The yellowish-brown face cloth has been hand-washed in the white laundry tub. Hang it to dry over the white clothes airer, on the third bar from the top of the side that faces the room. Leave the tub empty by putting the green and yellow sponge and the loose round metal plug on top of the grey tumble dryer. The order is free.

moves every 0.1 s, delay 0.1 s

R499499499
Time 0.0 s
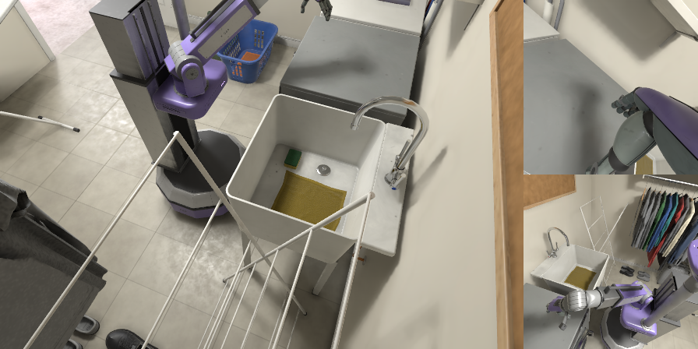C556 R557680577500600500594500465093t515490622i521603619m504605623r487605619l472601598e511644574

hold
R499500499
Re500500500
hold
Re500499500
R500500499e500499500
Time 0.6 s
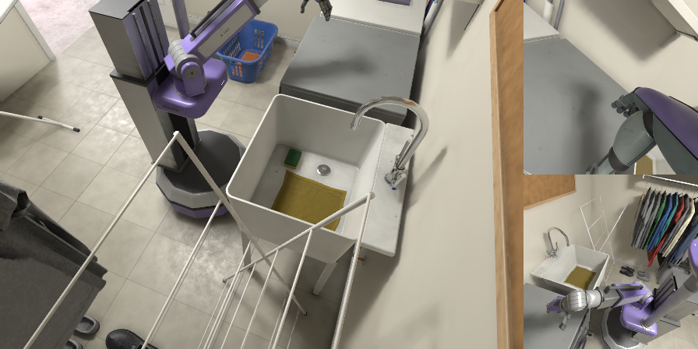C556 R557680577500600500594500465093t515490622i521603619m504605623r487605619l472601598e510643574

Re500498500
Re499498500
Re499499500
Re499498500
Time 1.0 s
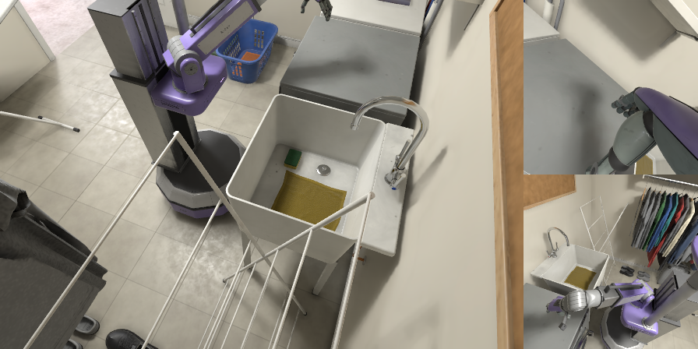C556 R557681577500600500594500465093t515490622i521603619m504605623r487605619l472601598e510643574

Re499497500
R499499499e499497500
Re498497499
Re499497499
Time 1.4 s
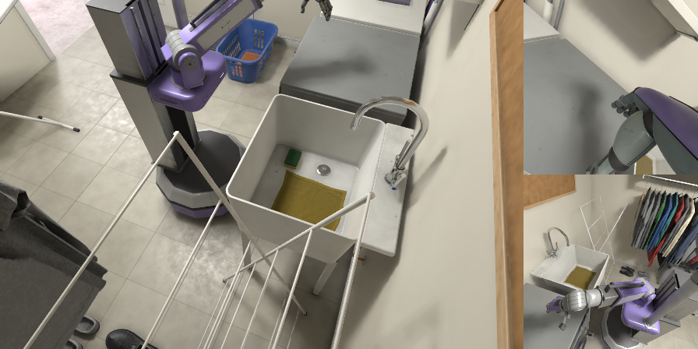C556 R557680577500600500594500465093t515490622i521603619m504605623r487605619l472601598e510642574

Re499497500
Re499496499
Re499497500
Re499497500
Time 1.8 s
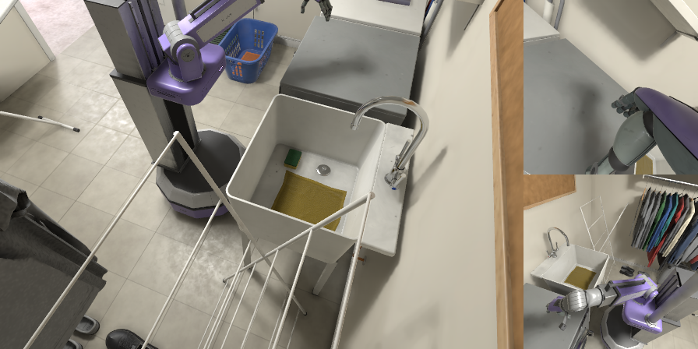C556 R557681577500600500594500465093t515490622i521603619m504605623r487605619l472601598e509641573

Re499497500
Re499496499
Re499496499
Re499496500
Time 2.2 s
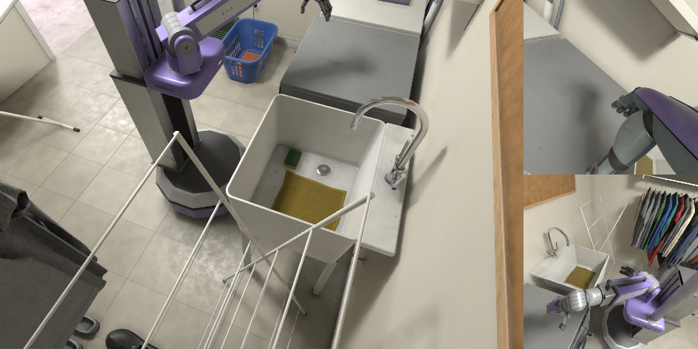C556 R557681577500600500594500465093t515490622i521603619m504605623r487605619l472601598e509639573

Re499496500
Re499496500
Re499496500
Re499496500
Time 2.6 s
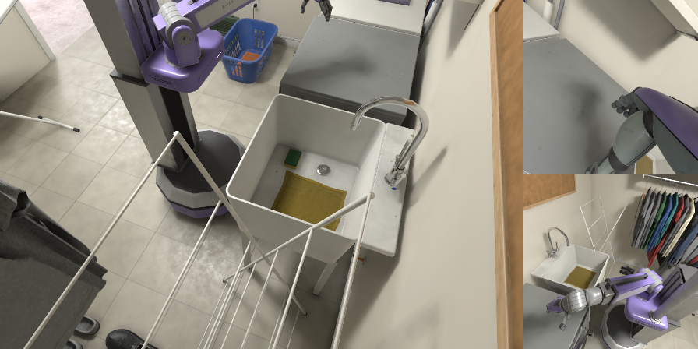C556 R557681577500600500594500465093t515490622i521603619m504605623r487605619l472601598e508638573

Re499496500
Re499496500
Re499496500
R499498499e499496500
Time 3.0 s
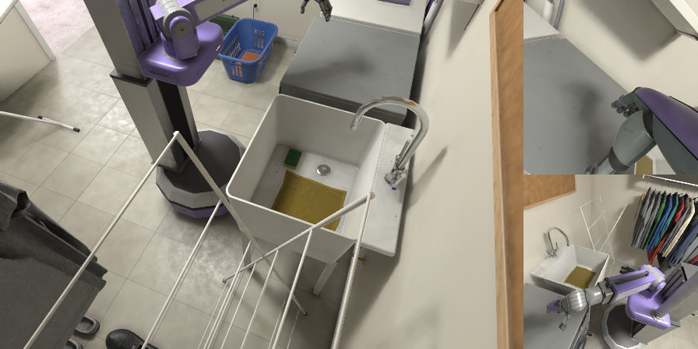C556 R557681577500600500594500465093t515490622i521603619m504605623r487605619l472601598e508636573

Re500497500
Re500497500
hold
Re500499501
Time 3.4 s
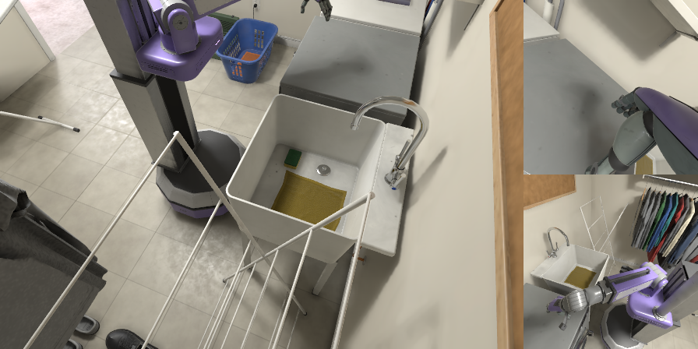C556 R557681577500600500594500465093t515490622i521603619m504605623r487605619l472601598e507635573

hold
hold
hold
R503504483500495502500t500502500i500498501m500498500r500498500l500499501
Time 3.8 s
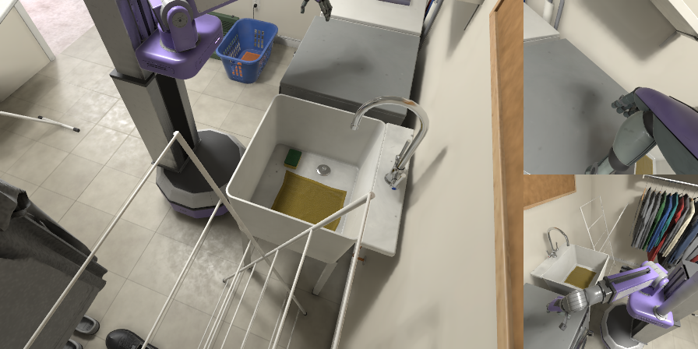C556 R557681577500600500594500465093t515490622i521603619m504605623r487605619l472601598e507635573

R506511466499490504500t500505500i500495502m500494500r500495500l500496502
R508517451499487505500t500509500i500492502m500491500r500492500l500494503
R508518448499486505500t500510500i500491503m500490500r500490500l500492504
R508518447499485505500t500511500i500490502m500489500r500489500
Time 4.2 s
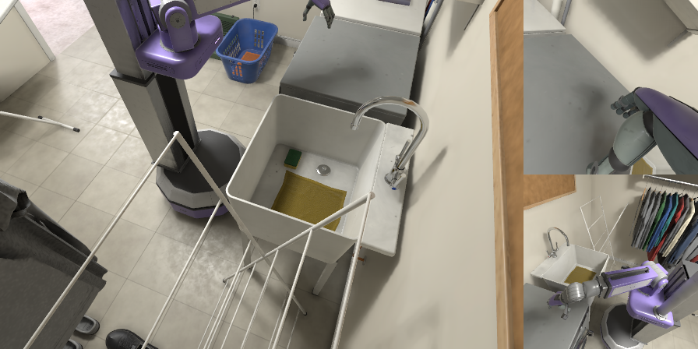C556 R559685566495600499597504475089t515495622i521599621m504600623r488600620l472598600e510637562

R507519446499485504500t500511500m500489500r500489500l501495502
R505520445499485503500t500510500i500492501m500490500r500490500l501494502
R502519446498485502500t500507500i500493501m500495500r500496500l500496501
R501519446498486501500t500499500m500497500r500497500l500495502
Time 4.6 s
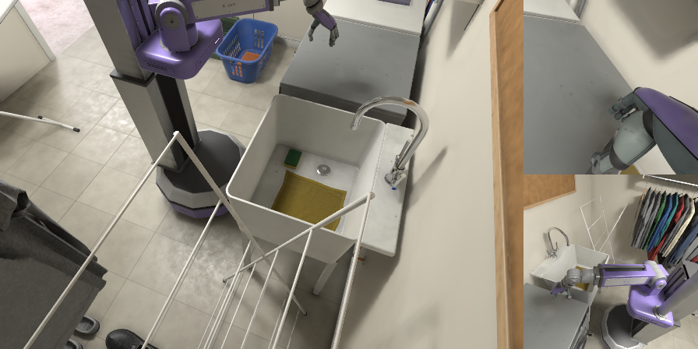C556 R562693545490599496599510496064t515508622i521588623m504586623r488587620l472590604e515642541

R501520446498486501500t500499500i500497500
R500521446499486500500t500500499l500501500
R500521448499486499500t500501500i500503500l500499500
R499522448498486499500t500508499i500498500m500497499
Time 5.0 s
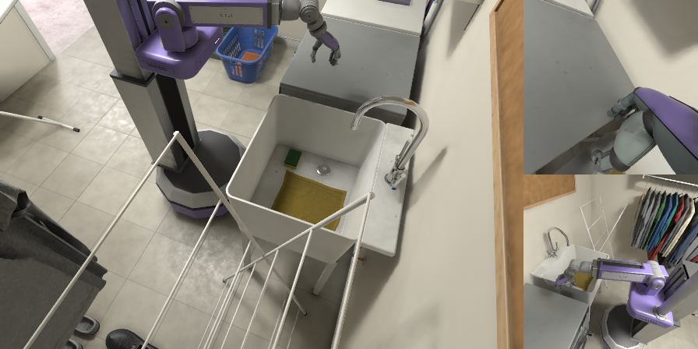C556 R563701523489599492598512516058t515510622i521583623m504584623r488584620l472586605e517649521

R498524448498486499500t500499500i500499500m500499500l500499500
R498525448499486498500t500501500i500501500l500499500
R498527448499486498500t500509499i500498500m500498500
R499528450498486498500t500499500i500501500m500501500l500505499
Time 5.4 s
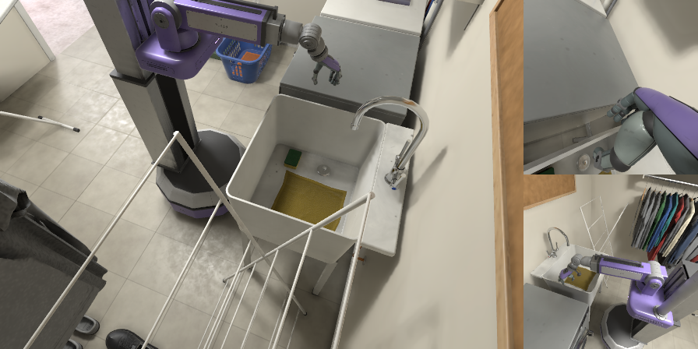C556 R563711502493599490593510534056t515512622i521583623m504582623r488584620l472586605e518657502

R500531452499485497500t500502500m500499500l500502500
R501534456499485497500t500495500i500501499m500502500l500499501
R502539459500485497500t500497500m500501500
R504544465500485497500
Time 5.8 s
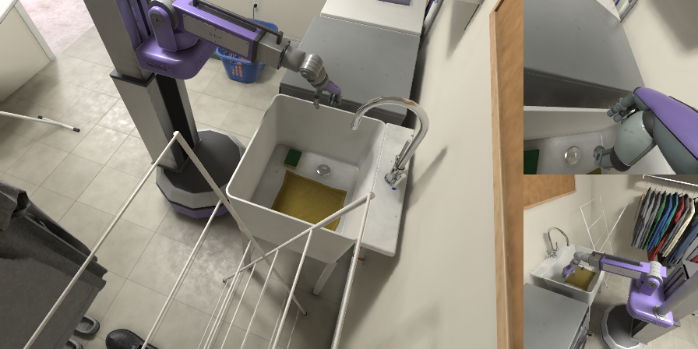C556 R564724483499599488585507552053t515515622i521583623m504582623r488584620l472587605e520668482

R506547471500485497500
R508550478500485497500
R509552483500485497500
R510554487501485496500
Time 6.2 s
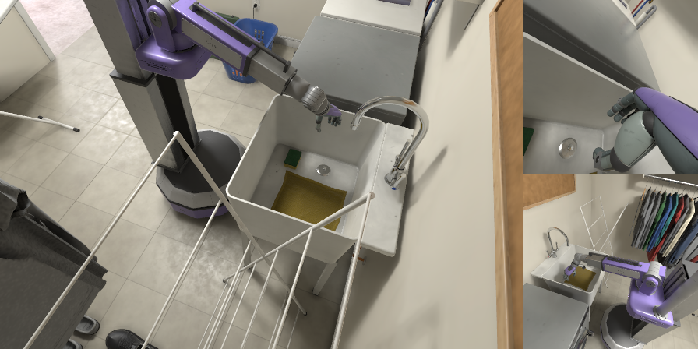C556 R567743471505599489572504569056t515512622i521583622m504583623r488584620l472585606e526685467

R510554490501486496500
R510554493501487497500
R510554495501487497500
R509554496501488497500
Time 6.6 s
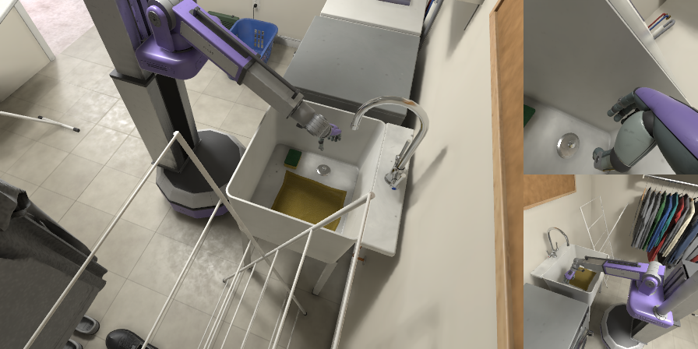C556 R572765467512599492557499582056t515512622i521583622m504583623r488584620l472585606e533706459

R508553497501490497500
R505548498500493498500
R503540499500496499500
R500523500
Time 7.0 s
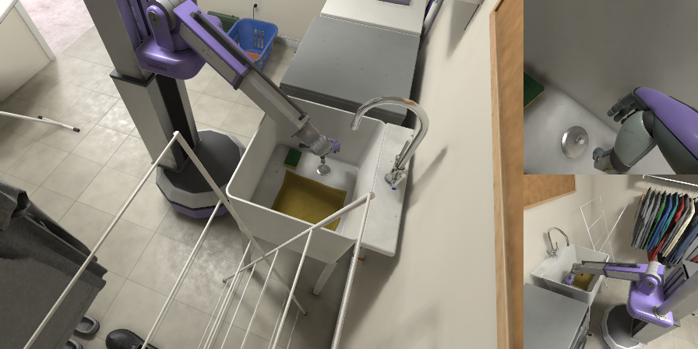C556 R575785466516599496546496589056t515512622i521583622m504583623r488584620l472585606e539726454

hold
hold
hold
hold
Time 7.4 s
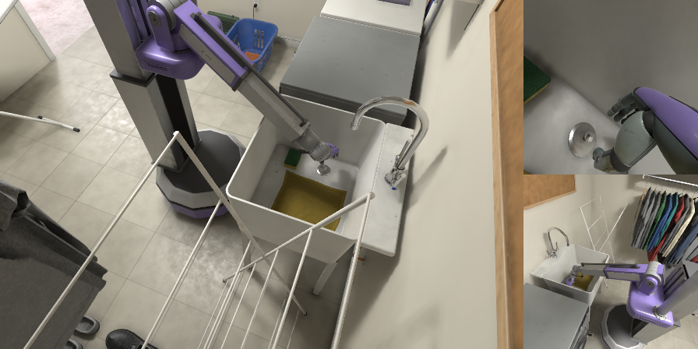C556 R575793466517598496544496590056t515512622i521583622m504583623r488584620l472585606e540732453

hold
hold
R499498500
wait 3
R501511500t500502500i500493500m500497500r500497500l500497501
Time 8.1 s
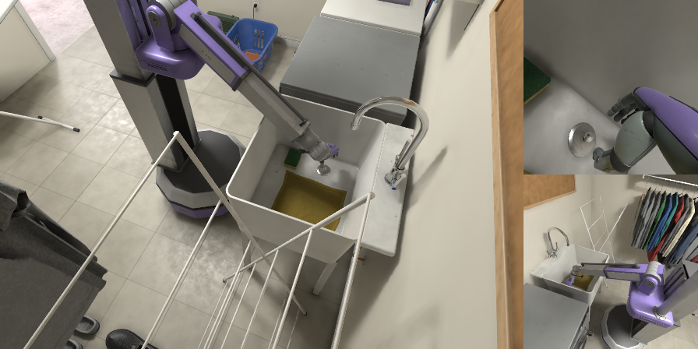C556 R575793466517598496544496590056t515512622i521583622m504583623r488584620l472585606e540731453

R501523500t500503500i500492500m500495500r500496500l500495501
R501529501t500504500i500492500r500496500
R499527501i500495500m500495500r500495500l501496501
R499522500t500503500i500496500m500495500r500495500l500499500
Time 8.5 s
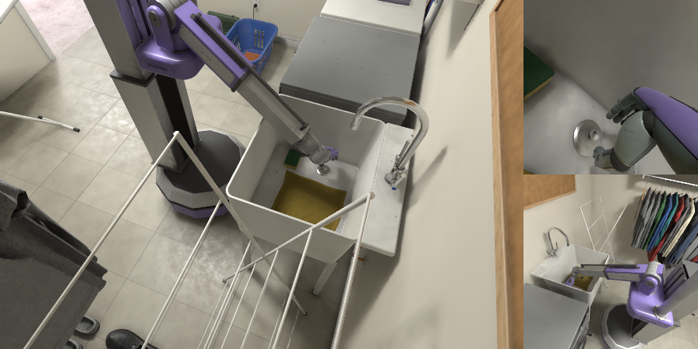C556 R576800466517598496544496590048t515514622i521576622m504579623r488581620l472581607e541738453

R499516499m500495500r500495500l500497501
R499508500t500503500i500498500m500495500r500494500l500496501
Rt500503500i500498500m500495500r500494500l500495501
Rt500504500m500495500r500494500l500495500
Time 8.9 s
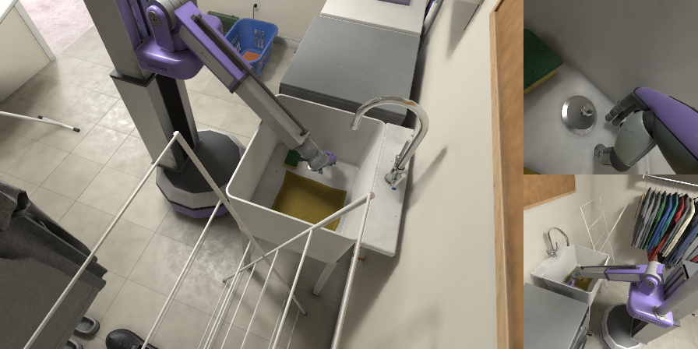C556 R576807466517598496544496590040t515517622i521572622m504573623r488575620l472577607e541745453

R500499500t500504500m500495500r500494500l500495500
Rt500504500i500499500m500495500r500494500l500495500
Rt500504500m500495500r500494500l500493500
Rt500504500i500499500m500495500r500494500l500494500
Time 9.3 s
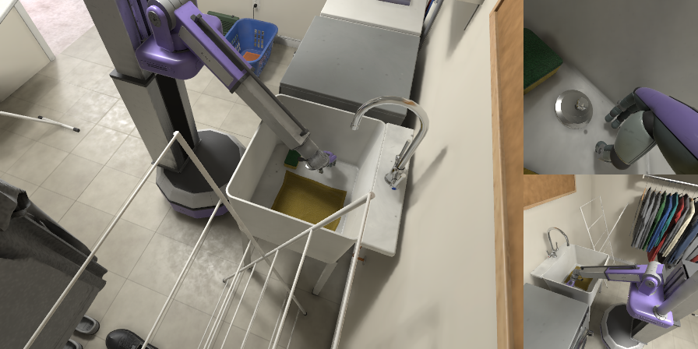C556 R576808466517598496544496590031t515522622i521570622m504567623r488567620l472571608e541745453

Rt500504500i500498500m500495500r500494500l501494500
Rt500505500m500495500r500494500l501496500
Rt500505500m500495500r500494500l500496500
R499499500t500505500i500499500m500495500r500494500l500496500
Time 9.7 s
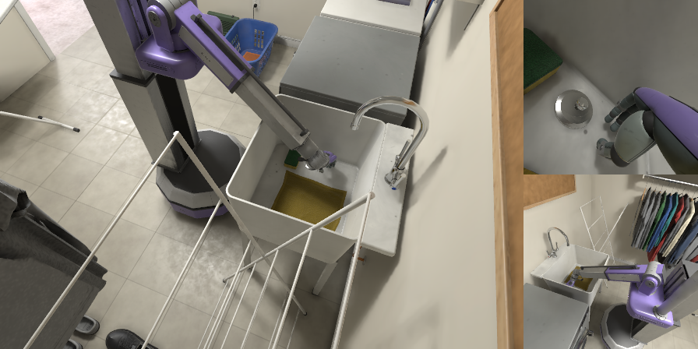C556 R576808466517598496544496590023t515526622i521568622m504561623r488559620l473564608e541745453

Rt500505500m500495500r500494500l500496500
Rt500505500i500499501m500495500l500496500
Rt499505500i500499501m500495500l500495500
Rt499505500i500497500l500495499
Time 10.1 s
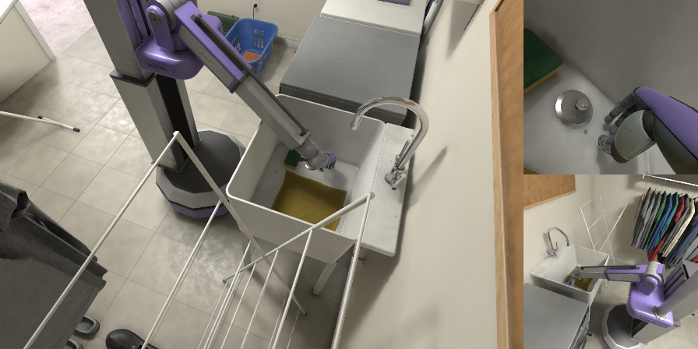C556 R576808466517598496544496590013t516532622i521567623m504554623r488552620l472559608e541745453

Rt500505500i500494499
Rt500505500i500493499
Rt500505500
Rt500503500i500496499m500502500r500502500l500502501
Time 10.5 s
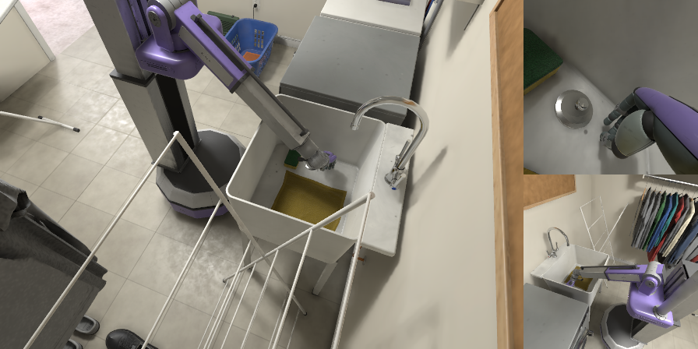C556 R576808466517598496544496590003t515538622i521562623m504551623r488552620l472554607e541745453

R499494500500498500500t500494500i500501500m500511500r500510500l500509501
R498486501500496500500t500490500i500505501m500513500r500513500l500510501
R495480502500492499500t500487500i500509501m500514500r500511500l500512500
R491478504500488499500t500487500i500511501m500512500r500509499l501510500
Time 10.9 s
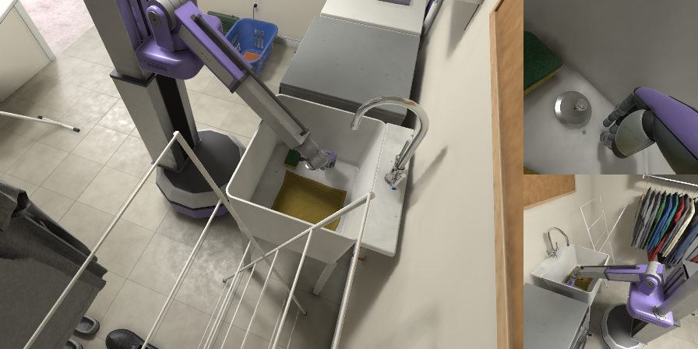C556 R576805466517598496541496591009t515536622i521561622m504560623r488560620l472561608e541743453

R487481507500485500500t500488500i500511500m500512500r500509499l500513499
R484485509500484500500t500488500i500512500m500511500r500510500l501510499
R481490511500483500500t500488500i500511500m500511500r500513500l500512498
R479494511500484500500t500491500i500509500m500508500r500512500
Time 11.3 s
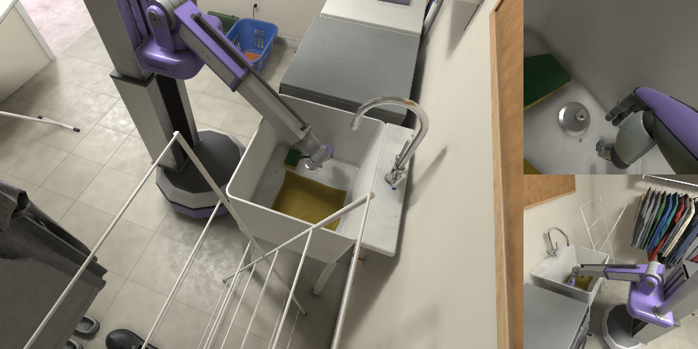C556 R571798469518598499524496597038t515521622i521574623m504575623r488572619l473575608e541736453

R480496511500486501500i500505500m500505500l499507498
R482498510500489501500
R488499507500493500500
R494499504
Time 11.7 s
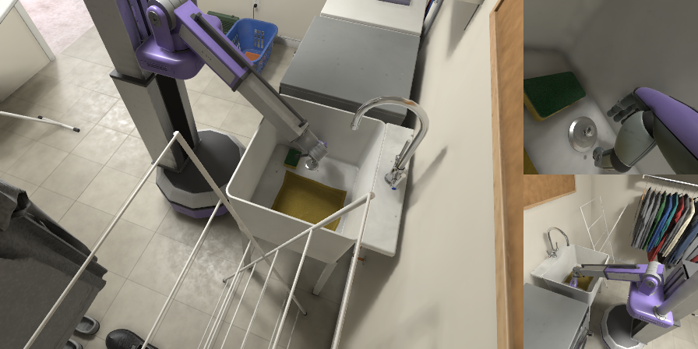C556 R564796473518598502506497600055t515513622i521583623m504582623r488583619l472584606e539734456

hold
hold
R499501500i500501500m500499500
R499509500t500504500i500498500m500496500r500496500l500496501
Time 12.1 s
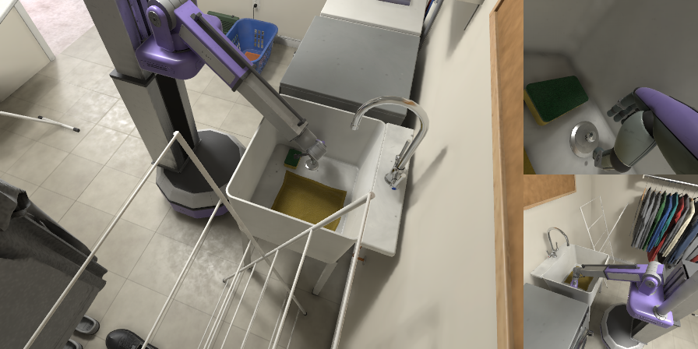C556 R562796474518598503502497600055t515512622i521583623m504583623r488583619l472585606e538734456

R499518500t500505500i500497500m500495500r500495500l500495501
R500522500500499500500m500495500r500495500
R500521500i500497500m500495500r500495500l501496501
R499518500i500497500m500495500r500495500l500499500
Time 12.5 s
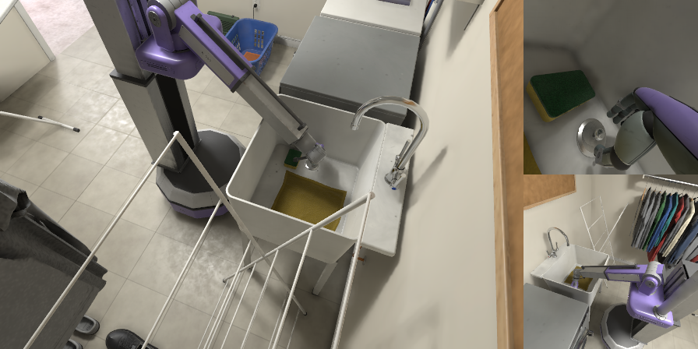C556 R562803474518598503501497600047t515517622i521580623m504577623r488579619l472580607e538740456

R499513500t500501500i500497500m500495500r500495500l500496501
R500506500t500502500i500497500m500495500r500495500l500496501
Rt500503500i500496500m500495500r500495500l500495501
Rt500504500i500494500m500495500r500495500l500495500
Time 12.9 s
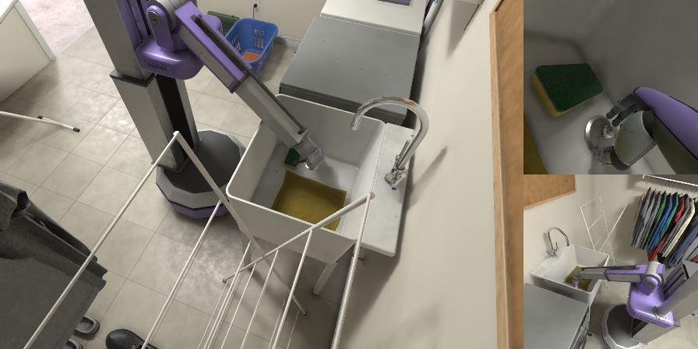C556 R562808474518598503501497600040t515518622i521577623m504571623r488572619l472576608e539745456

R499499500t500505500i500493500m500495500r500495500l500495500
Rt500505500i500493500m500495500r500496500l500496500
Rt500505500i500493500m500495500r500496500l500494500
Rt500505500i500493500m500495500r500495500l500494500
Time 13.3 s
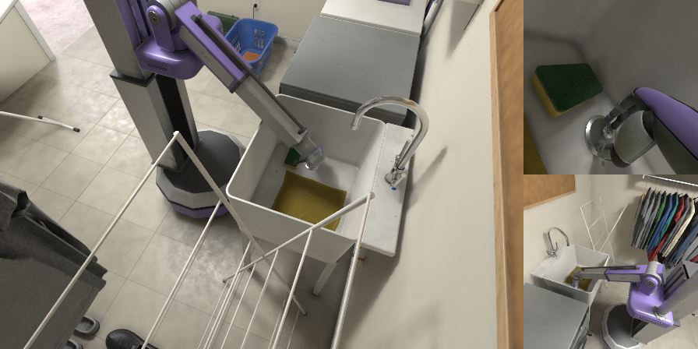C556 R562808474518598503501497600028t515524622i521569623m504565623r488567619l472570608e539745456

Rt500505500i500493499m500495500l501494500
Rt500505500i500493499m500494500r500495500l501495500
Rt500505500m500494500r500495500l500496500
Rt500501500m500499500l500495500
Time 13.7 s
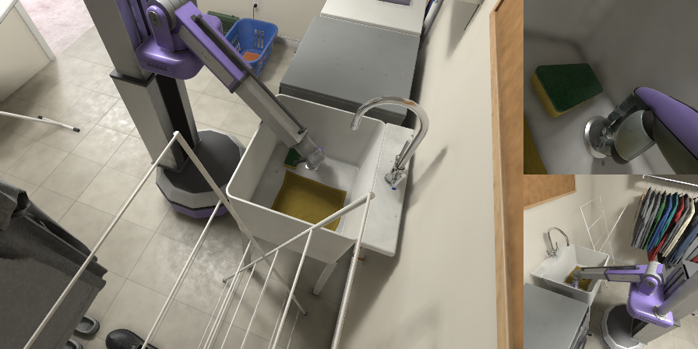C556 R562808474518598503501497600016t515529622i521560622m504559623r488561619l473563608e539745456

Ri500497499m500500499r500495500l500495500
Ri500495499r500495500l500495500
Rt500505499i500499500m500497499r500495500l500496499
Rt500510497i500498500m500496499
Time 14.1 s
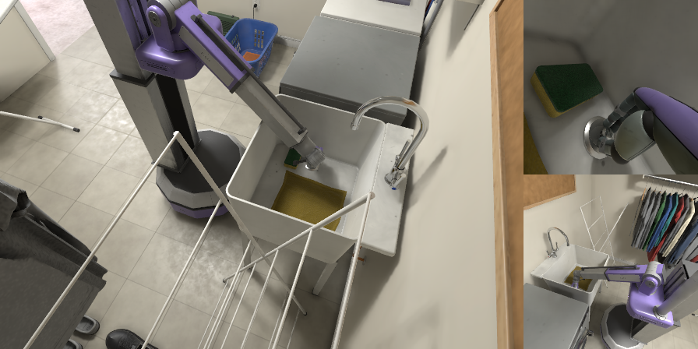C556 R562808474518598503501497600015t515528623i521558622m504559623r488555619l472557607e539745456

Rt501513496i500497499m500496499
Rt501511497m500496499
R499490500i499495498m500494498r500499500l500499500
R499475499i499494499
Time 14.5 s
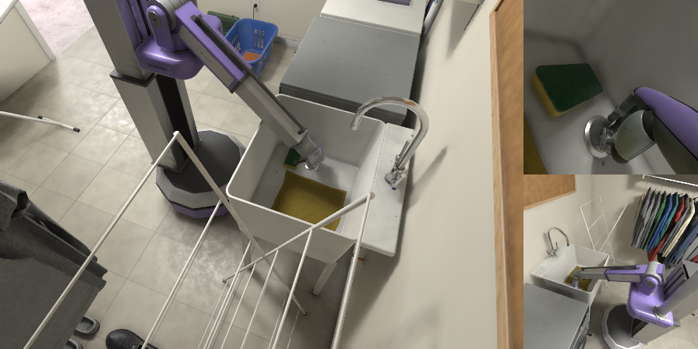C556 R562808474518598503501497600013t516531622i521559622m504559624r488553619l472555607e539745456

R499459496t500510497
R498449491
R495443485501499500500t500512496i500493498
R494442481t500513496m501494497
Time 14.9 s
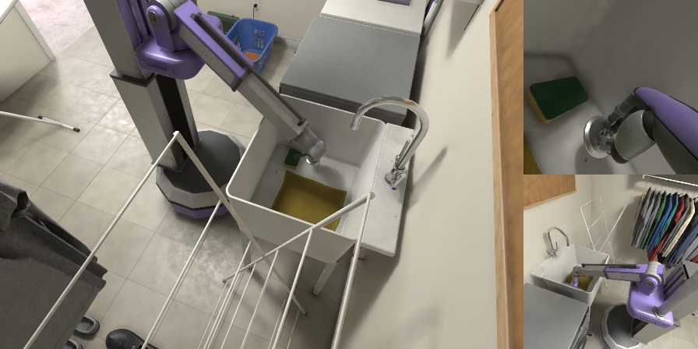C556 R562792472518598503501497600012t516531622i521559622m503558623r488552619l472554607e538733455

R495443483500498500500
R498441488500496500500
R501440495500495501500
R504440502500495501500
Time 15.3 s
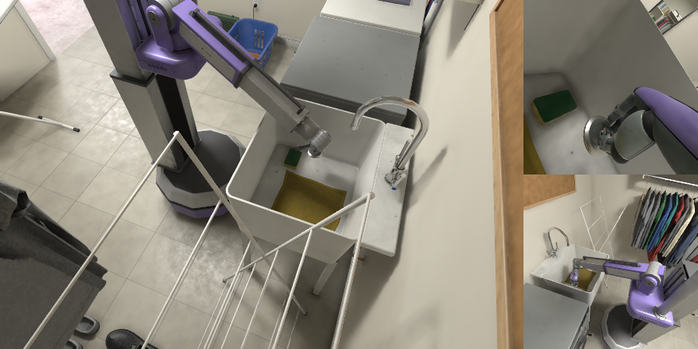C556 R560768466518598504497496600012t516531622i521558622m504558623r488552619l472554607e536713450

R506440508500494500500
R508442511500494500500
R511442515500493500500
R513445519500493500500
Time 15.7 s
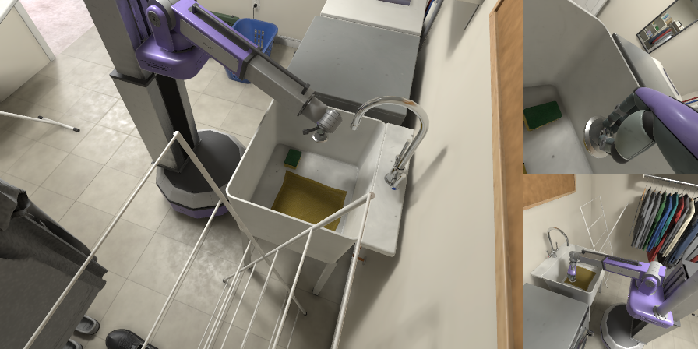C556 R562748468517598505490497599012t516531622i521558622m504558623r488552619l472554607e540692452

R516448525501492500500
R519453532501492500500
R522461539501492500500
R524470544500492500500
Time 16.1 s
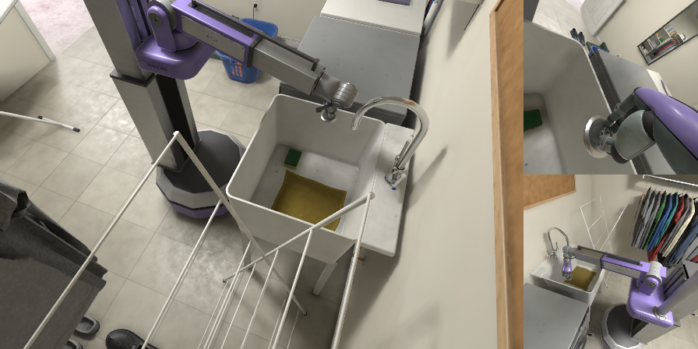C556 R569727478516598507480497598012t516531622i521558622m504558623r488552619l472554607e548674460

R527477548500492500500
R527483550501493500500
R527488552501493500500
R526492552501494500500
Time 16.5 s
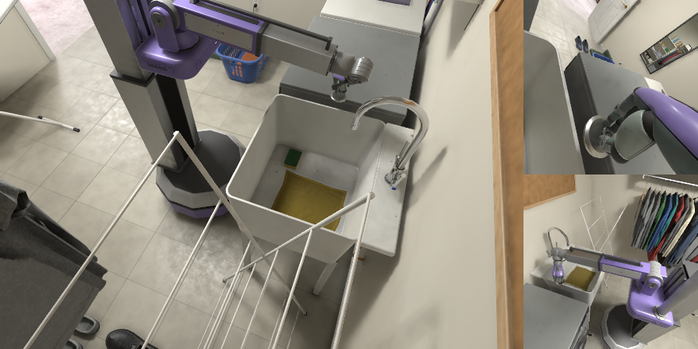C556 R581717500515599508468497595012t516531622i521558622m504558623r488552619l472554607e560665477

R526496553501494499500
R526500553501494499500
R525506552500494499500
R525512551500494499500
